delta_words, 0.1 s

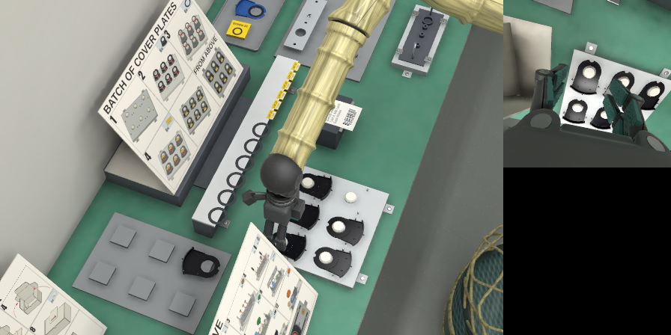R 6 1620 875, 0 100 0, 39 0 92, 73. Base. Camera 1716, -3 84 54, 100 4 0

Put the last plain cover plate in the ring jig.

R left 29 up 2 away 14 ccw 1 B500500500
